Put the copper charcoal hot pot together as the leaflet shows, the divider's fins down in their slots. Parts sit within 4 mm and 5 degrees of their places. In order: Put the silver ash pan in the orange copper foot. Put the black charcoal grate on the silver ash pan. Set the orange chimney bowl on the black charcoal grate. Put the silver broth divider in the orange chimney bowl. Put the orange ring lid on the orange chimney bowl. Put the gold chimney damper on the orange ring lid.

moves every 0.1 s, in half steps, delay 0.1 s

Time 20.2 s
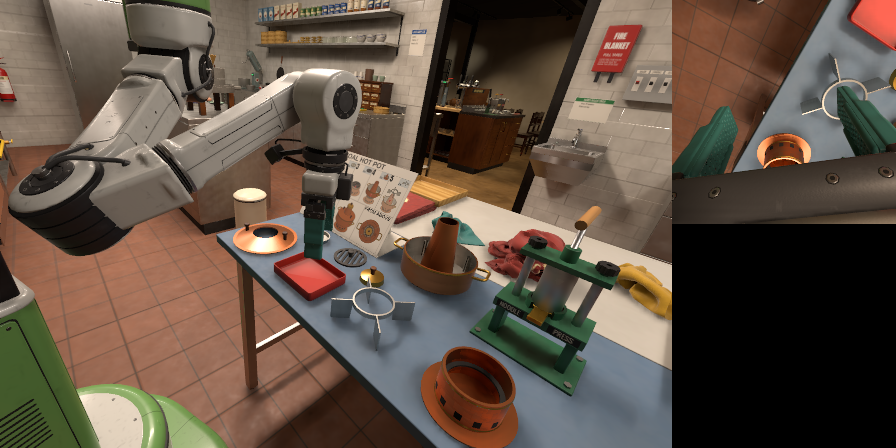C526 R501567366500600500513500599094e431542332

B494469527
B494470526
B494472524
B495474523
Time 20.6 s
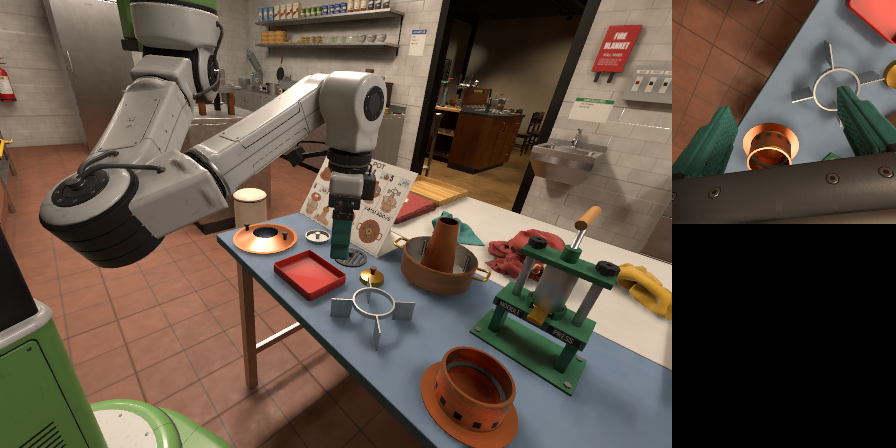C526 R510567367500600500505500600094e442542327

B495475522
B495476520
B496478519
B496480518
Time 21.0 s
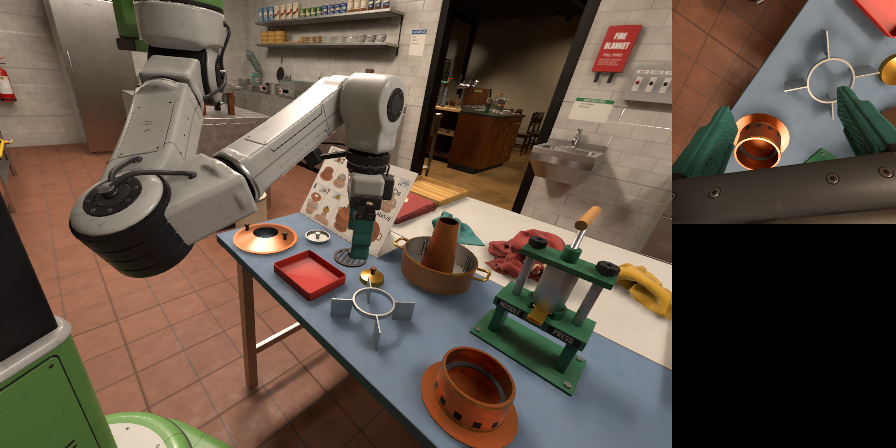C526 R517567368500600500498500600094e452542324

B496482516
B497483514
B497485513
B497486512
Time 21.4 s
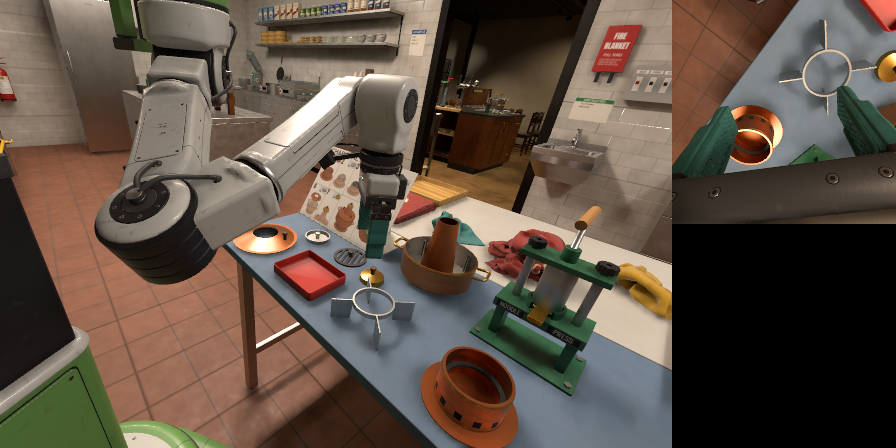C526 R521567370500600500494500600094e457542323

B498488510
B498490509
B498492507
B498494505
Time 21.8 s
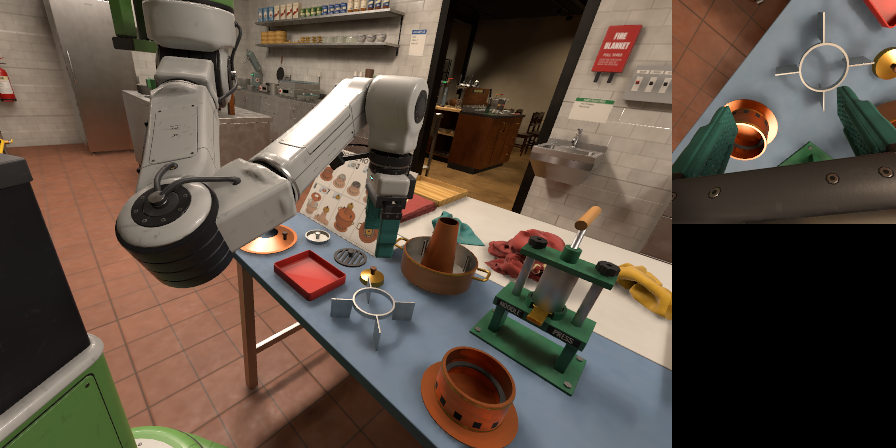C526 R525567371500600500491500600094e463542322

B499496504
B500497503
hold
hold
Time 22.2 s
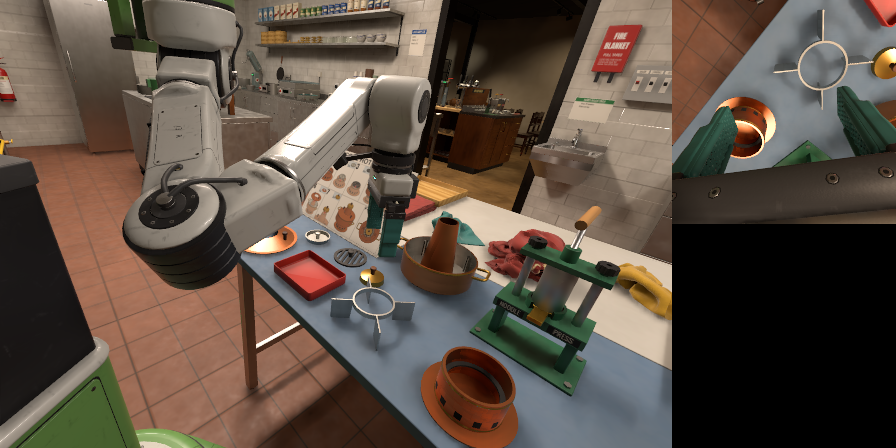C526 R526567371500600500490500599094e464542322

hold
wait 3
R501502503501500498500
R505504504504498497500
R507504508504496497500e499516506
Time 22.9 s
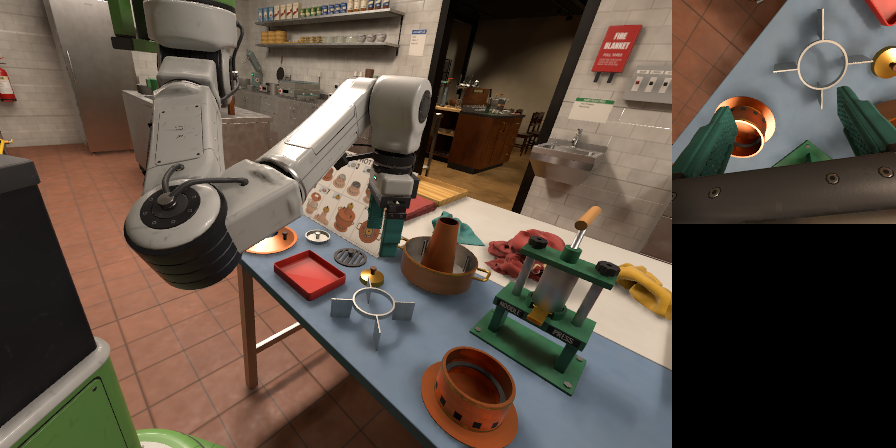C526 R526567371501600500490500599094e464542322

R509506509504496495500e501522512
R510508511505496494500e497526512
R512510512506496492500e497530516
R515512516508496493500e498536519
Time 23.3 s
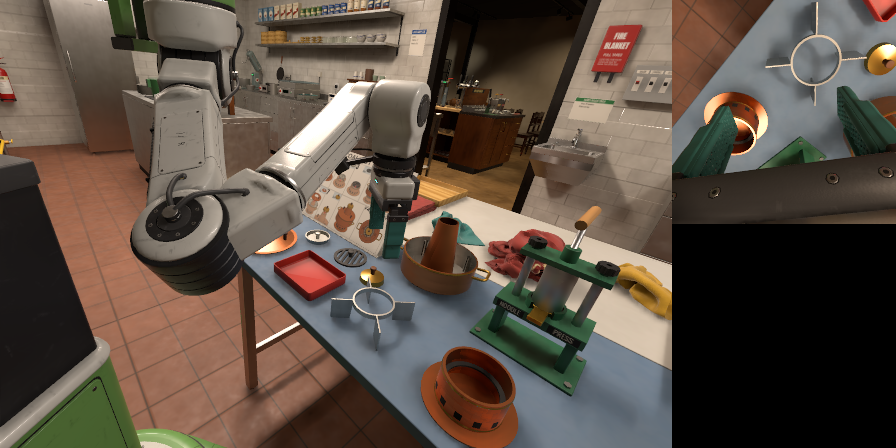C526 R528569373504600504486497599094e464548325

R517512519509494491500e496540522
R519514520510494489500e494544526
R518514522509494486500e492548530
R519516525510492485500e493552534
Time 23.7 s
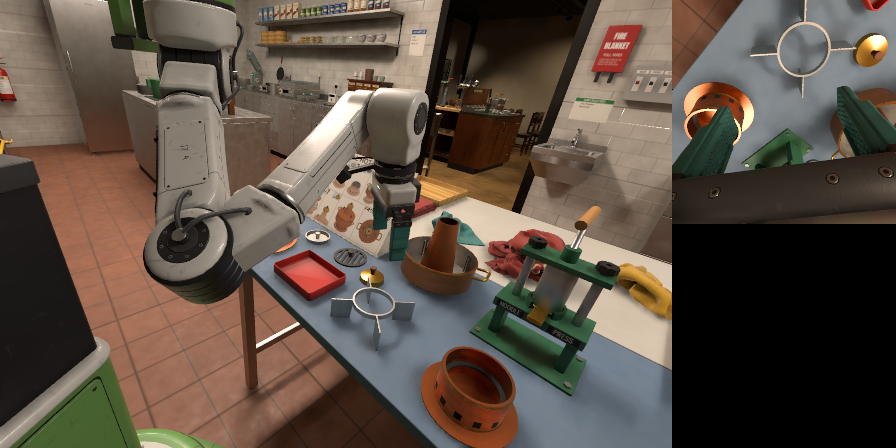C526 R532572377511599511482491598094e463557330

R521514526510492485500e493552539
R523514526511494485500e492554545
R523516526510494483500e490556548
R522516528511494481500e488558554
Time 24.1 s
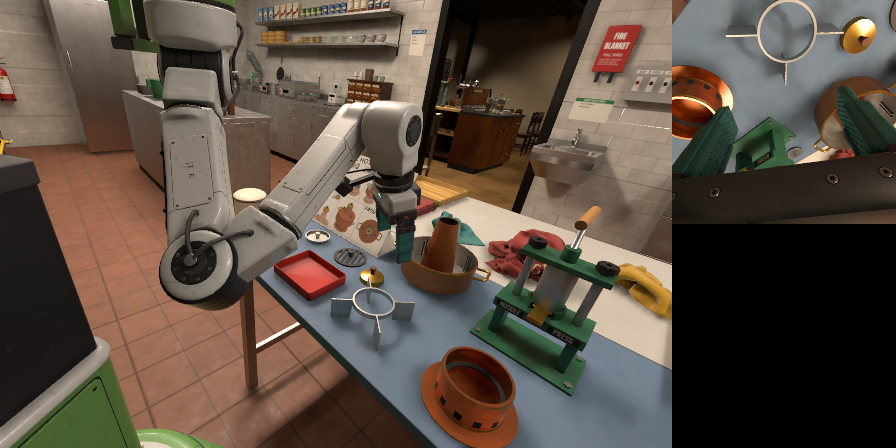C526 R536575383521596519476486596094e461568339

R521516530509494480500e487558560
R522514528509496482500e486556566
R521516530509496482500e486556571
R519516529507498481500e483554576
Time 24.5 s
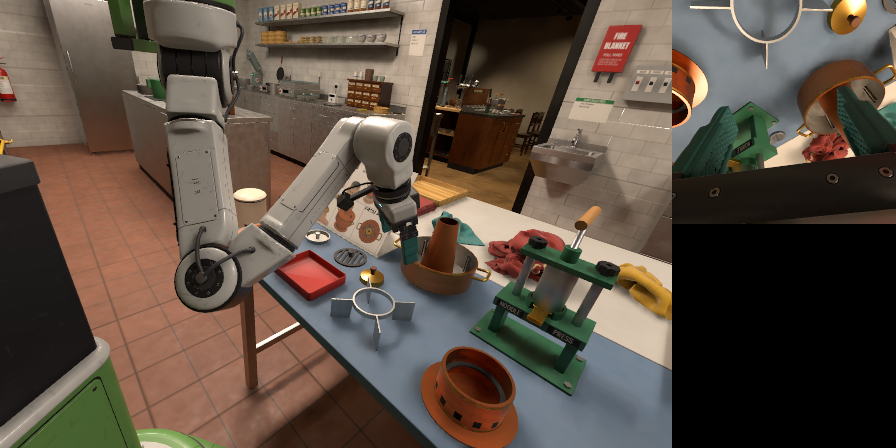C526 R541578389533591527470483594094e458580352

R517516528507498481500e483552583
R516514527505498480500e481548586
R513516528504500482500e480544592
R511516528502502481500e478540596
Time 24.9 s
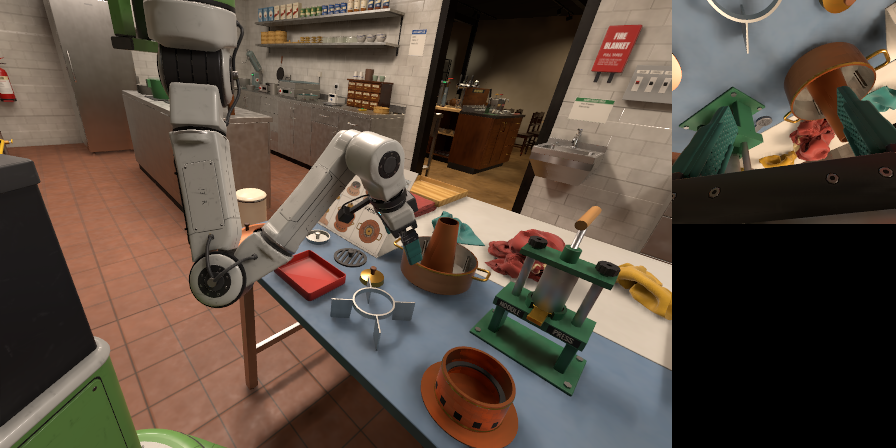C526 R544581395545584531466483593094e455590370

R509518527501502483500e479534601
R503518526501502485500e478528602
R499518526499504488500e476522606
R497520525496506489500
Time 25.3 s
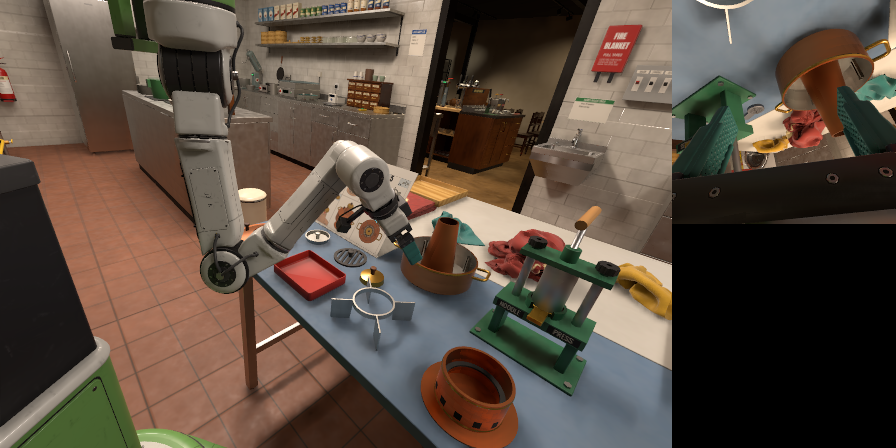C526 R546585400553578532465486593094e451595386

R492522525495504491500
R488522525495504491500
R485520526494504495500
R481520526492504498500
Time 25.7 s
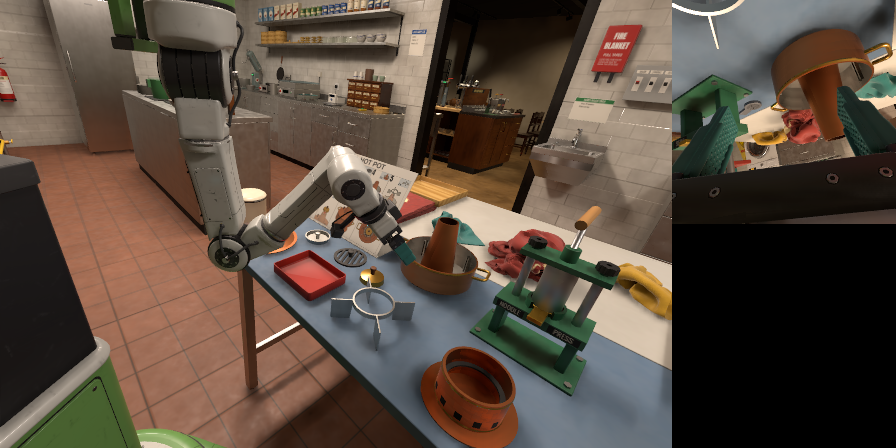C526 R544590406560575528468491594094e445597415

R476522526491504500500e475480603
R471522528491504500500e473472611
R470520530490502502500e476466606
R466520530488500506500e476460597
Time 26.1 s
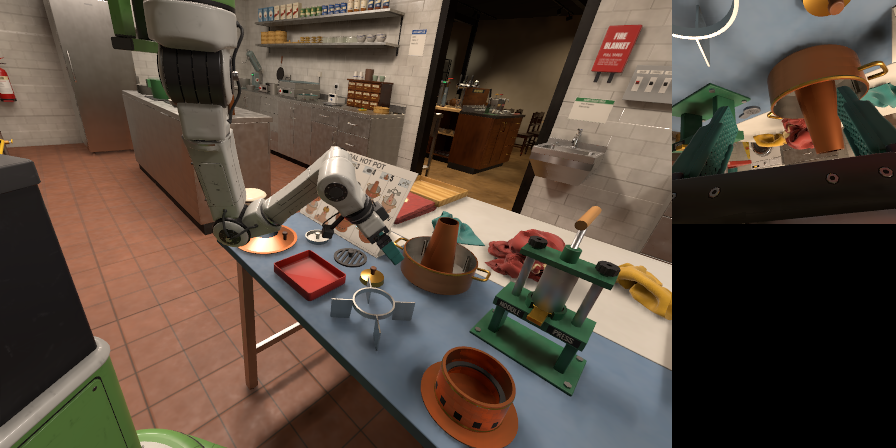C526 R539594411561576522470497595094e439591437

R463518531489500508500e477454593
R460516532490498511500e477450589
R458514533490496511500e480446584
R458512533490494511500e480442579
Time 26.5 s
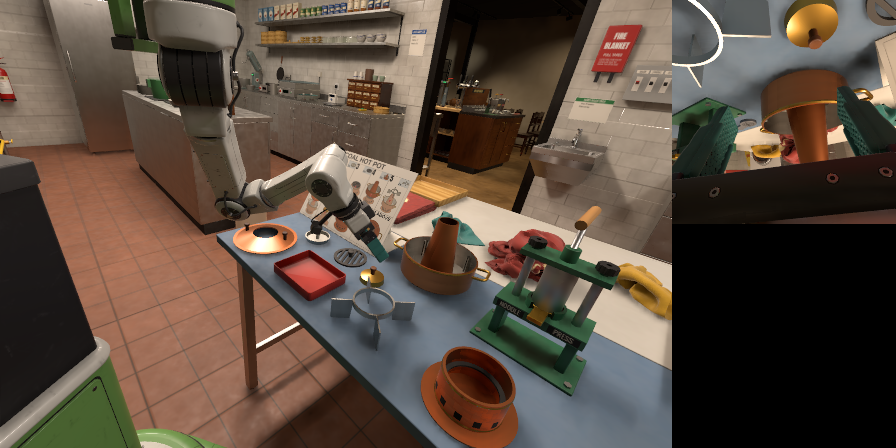C526 R531598418556581516469502595094e434581456

R455510534489494513500e480440575
R455506534489494513500e482438569
R455504534491492514500e483438563
R456502532493490514500e487438556
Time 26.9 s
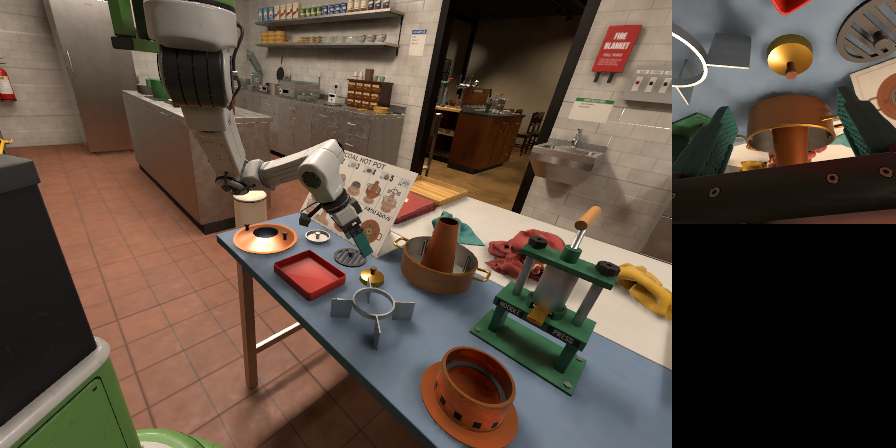C526 R521600425548587513464506593094e430568471

R455500529493490514500e487436551
R457498530493488514500e488438548
R458496528494488513500e489438541
R461494526494488513500e491442538
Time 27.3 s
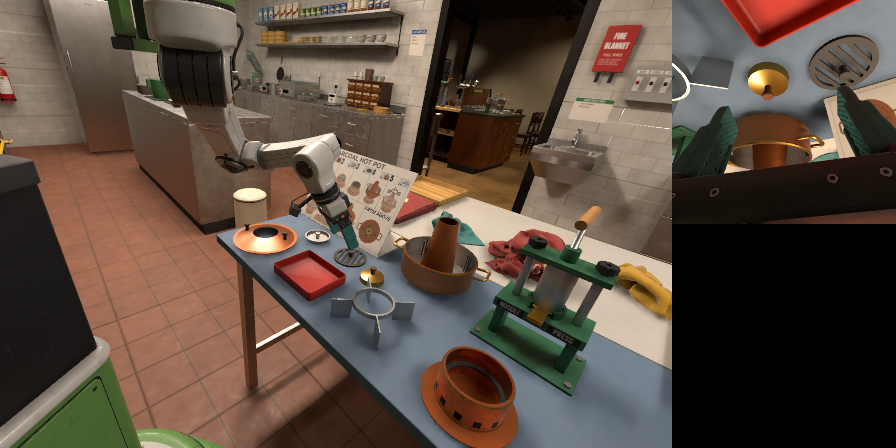C526 R512600432538592512456507589094e428555481

R464492525496488513500e493446532
R466492524497488512500e493448528
R467492522497490510500e492448525
R471492519497490510500e494454522
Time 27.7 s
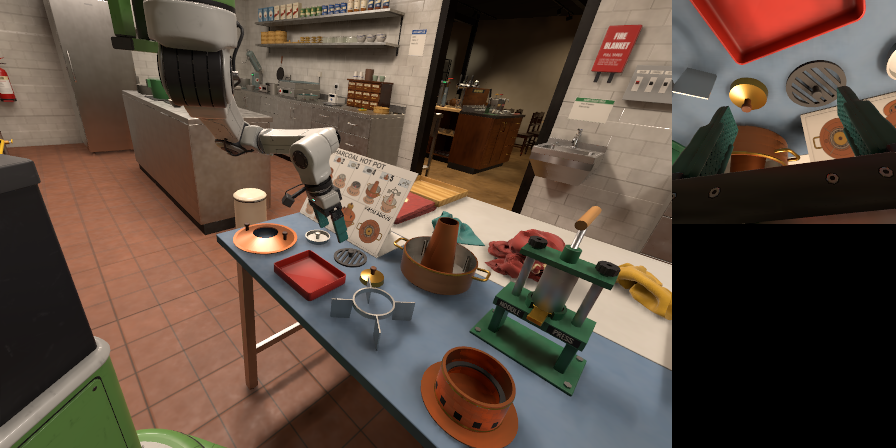C526 R505598437530595512448505585094e426544487

R474490517497490510500e497460516
R478490514498490508500e498464514
R481492513497492505500e497466510
R484494510497494505500e496474509
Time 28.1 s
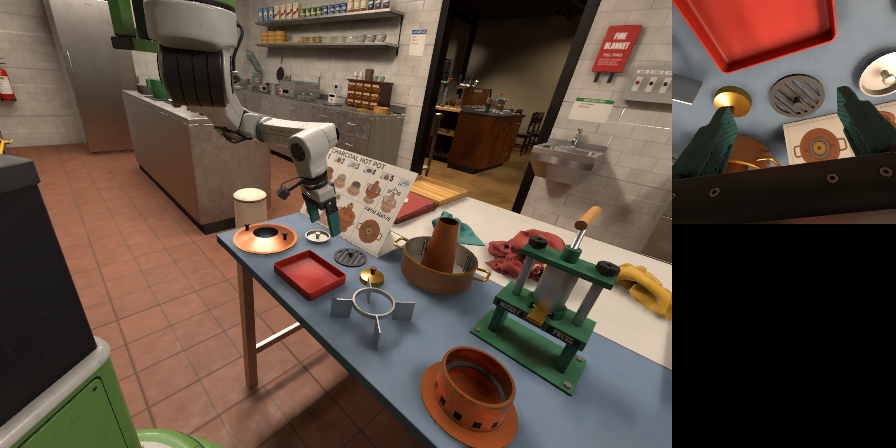C526 R499596440523597512442503581094e425536490

R488494507500494504500e498480508
R493496505501496503500e499486506
R494498504499498502500e499490502
hold
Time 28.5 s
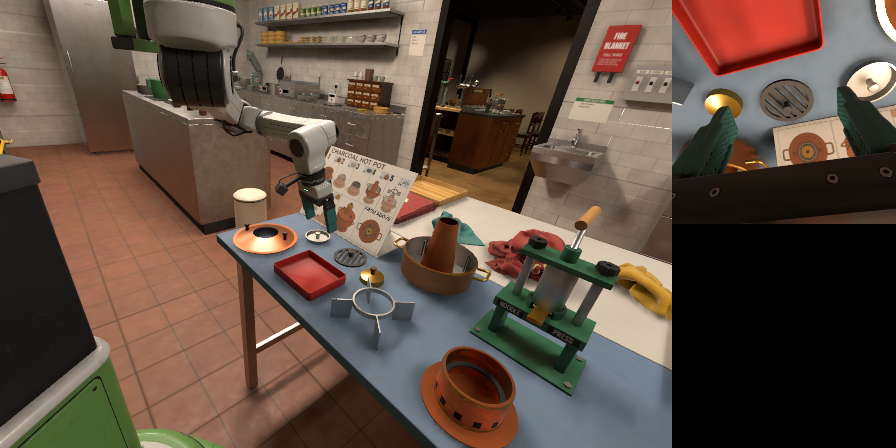C526 R497596442520597513439502579094e425533491

hold
R501498503500500500460
R499502515500500500460
R501506531500500500460
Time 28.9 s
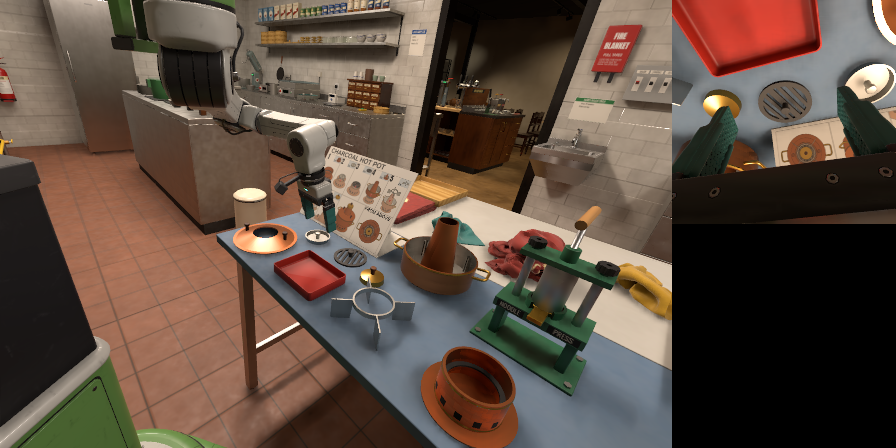C526 R497596443520597512439502579094e424532491

R499508557499498502500
R500510580497498505460
R497520594493498510460
R496530600490496515468e478476500
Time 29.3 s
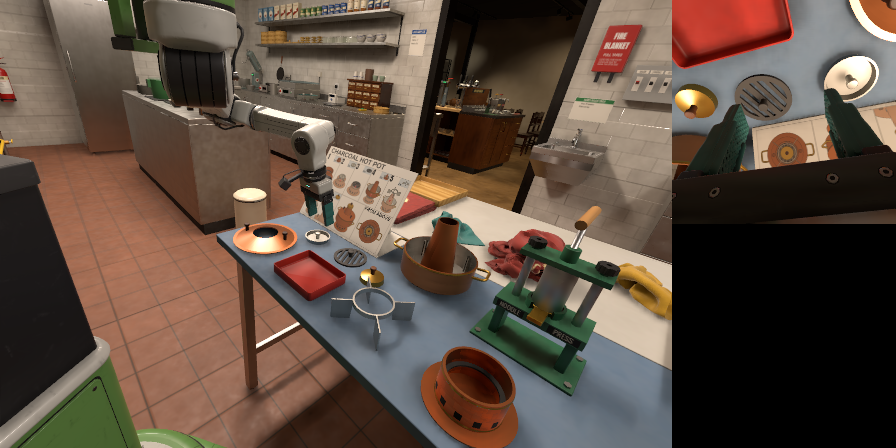C526 R497598458515598510438502578063e415527490

R494546597488494516500e496488500
R493558590488494516500
R492564578490496515500
R491562565492496512500
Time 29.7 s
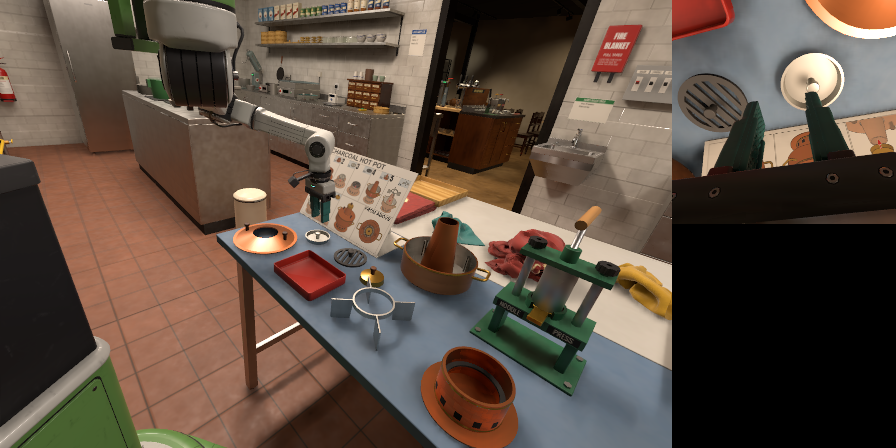C526 R495610477503600502435500576040e415528490

R494552541497498507500
R495538524
R499518511500500500500
hold
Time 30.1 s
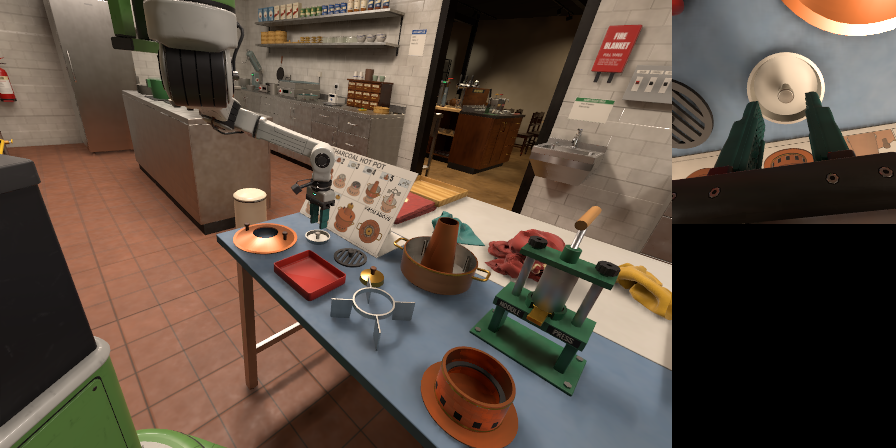C526 R494618484500600500434500575040e417532489

hold
hold
hold
R500514500
R500530500
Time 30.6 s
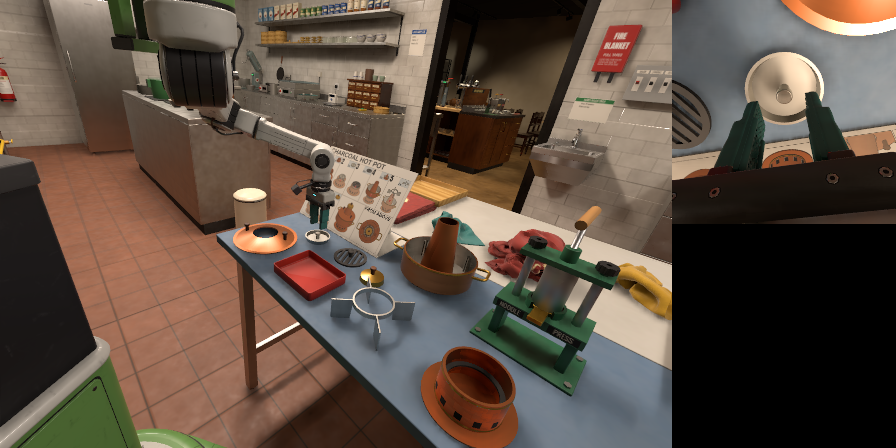C526 R494619484500600500434500575040e417532489

R500542500e511518496
R501546498502500501483
R500538500
R499526497500500500500
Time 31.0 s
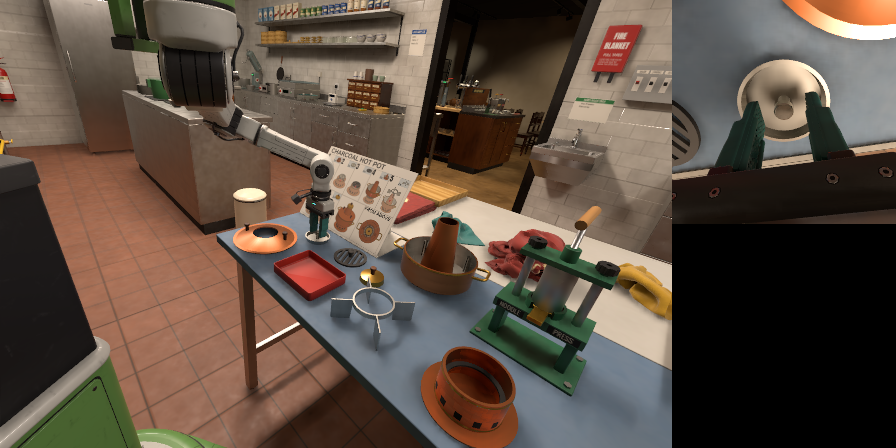C526 R494628484500600501434499575040e419537488

R498512499
R500504500
hold
R500498500500500500477
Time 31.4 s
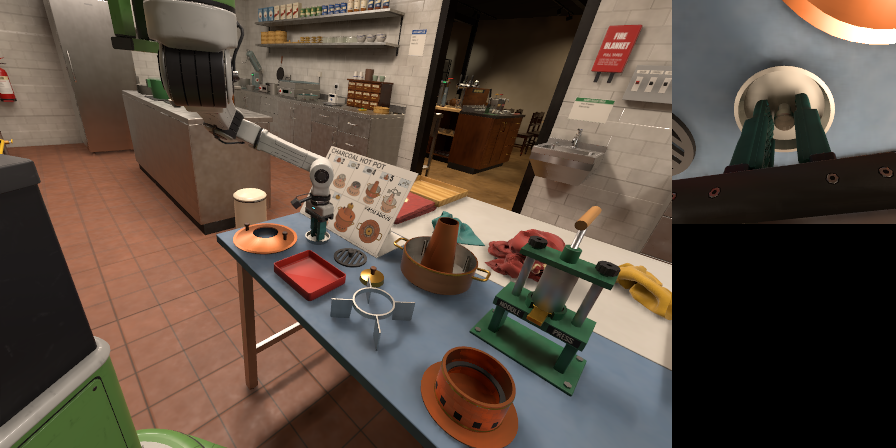C526 R494630484500600500434500575023e419538488

hold
hold
hold
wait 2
R501482494
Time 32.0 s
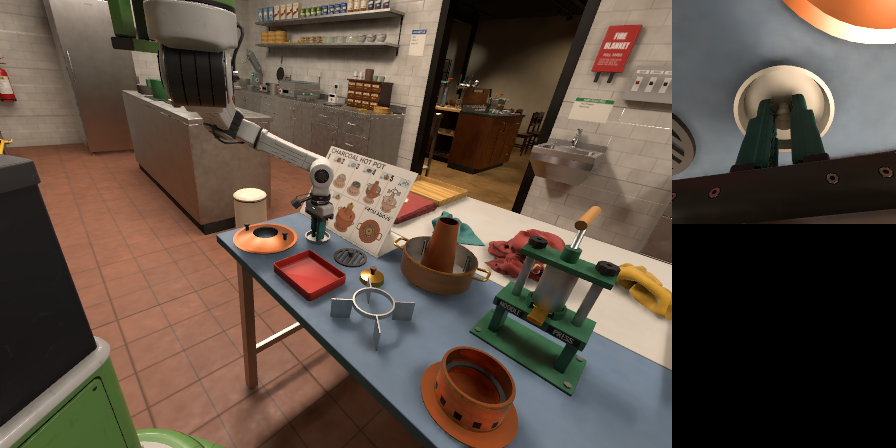C526 R494630484500600500434500575017e419538488

R501466483
R505452453
R511446421500502500500e511482510
R517442395500506500500e528484511
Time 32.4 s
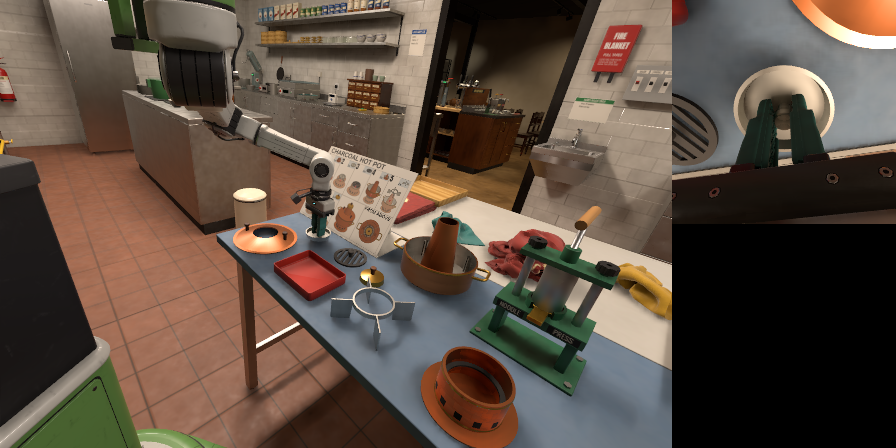C526 R495621475500600501434500575017e419535489

R520442383500508500500e541492511
R525444379500512500500e560500509
R529448379499514502500e581506508
R535454377497514501500e597514502
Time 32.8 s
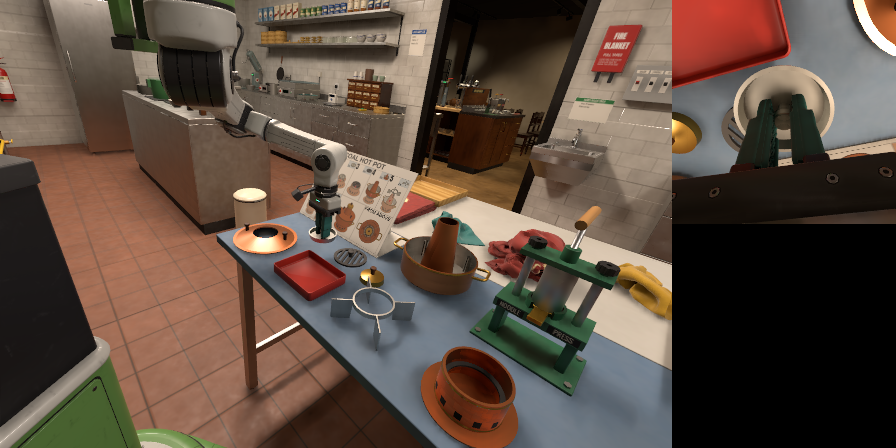C526 R500609450500600501440499580017e431534491

R539460377498514499500e612520494
R545466378500516500500e628524483
R553472379500516500500e639526469
R560478380500516500500e642526457
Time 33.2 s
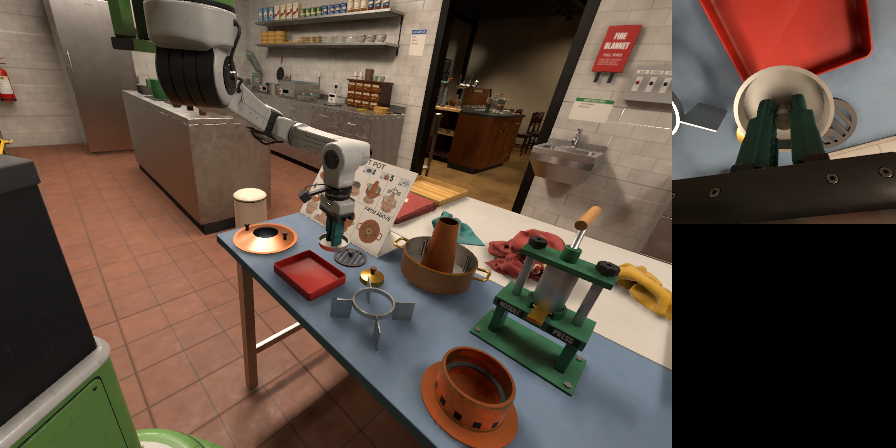C526 R510602424500600501449499586017e457539487

R563484382498514499500e641522441
R569488384500514500500e637516430
R574494387500514500500e629512420
R578498389498516499500e619506413
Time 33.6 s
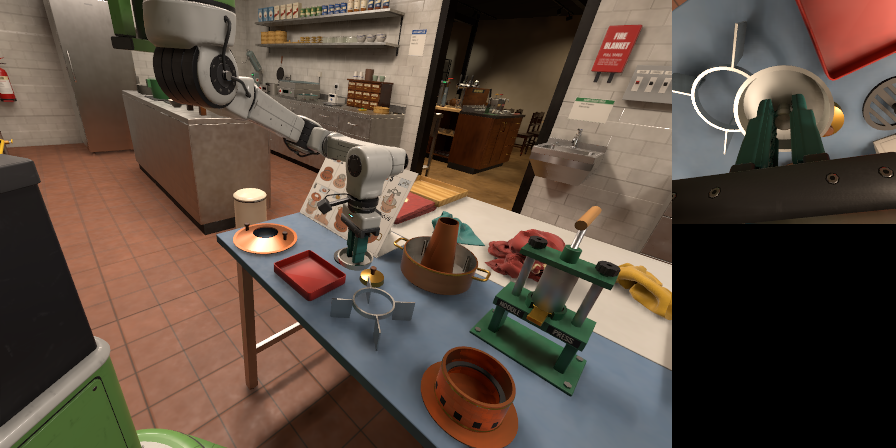C526 R524599400499600501458499591017e486542473

R579502391498516499500
R582504393499516497500
R584506394499514497500
R585508397498514499500e579488396
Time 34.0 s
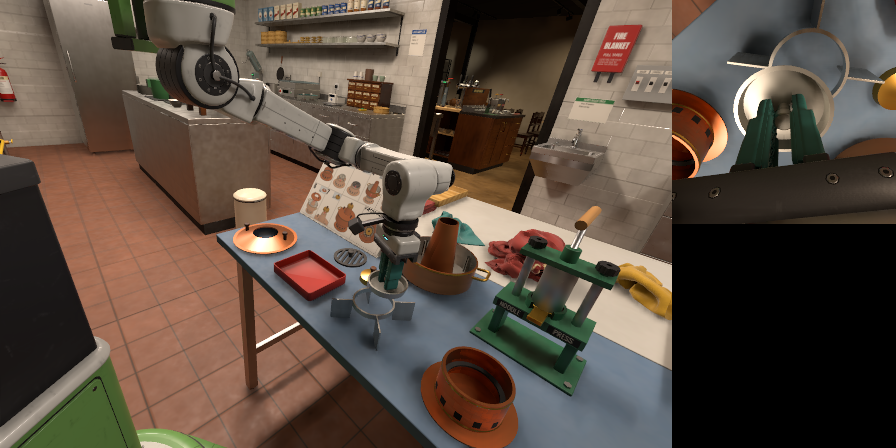C526 R540600377500600501469499595017e507543452

R589510398500516500500e571482392
R590510399499514497500e562482388
R590512399499512497500e552486383
R588512405499508497500e543484383
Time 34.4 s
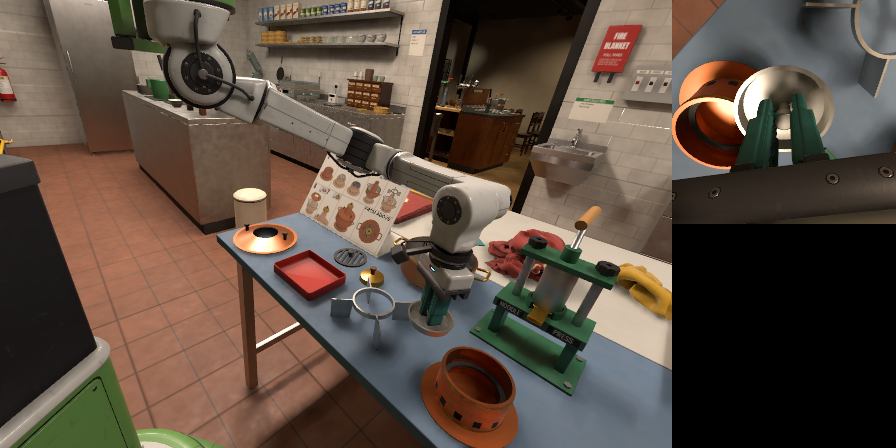C526 R558603356499600501478499598017e520540428

R580512412e533482385
R562512434499502497500
R542512458
R524508483
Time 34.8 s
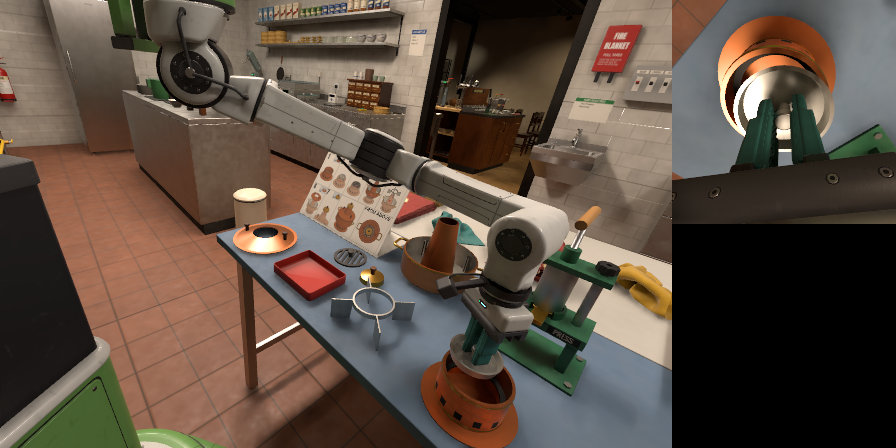C526 R571606341499600500480499598017e525537408

hold
hold
R501498503
hold
hold
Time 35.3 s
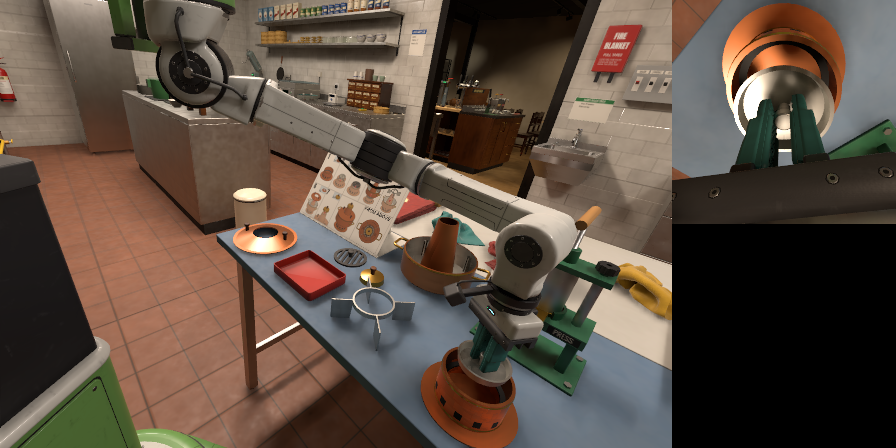C526 R572606340500600500480500598017e525537407

hold
R502498501
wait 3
R498516499
R496534498
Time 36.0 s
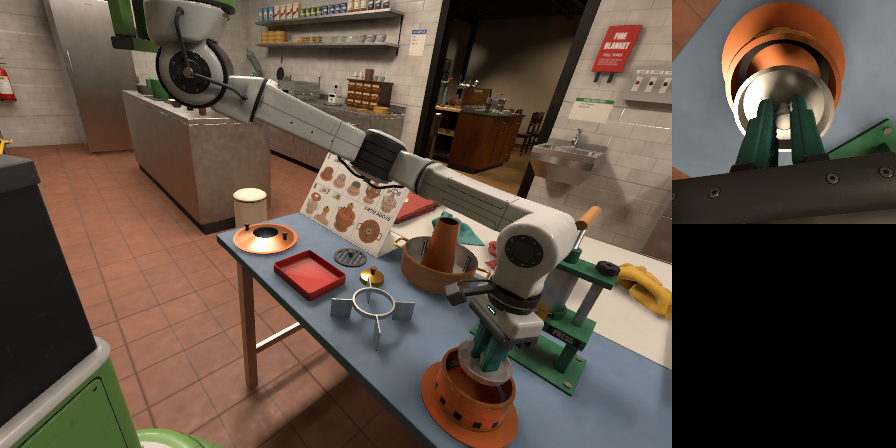C526 R572606340500600500480500598017e525537407

R496558498
R500572500
R500576500
R500566500
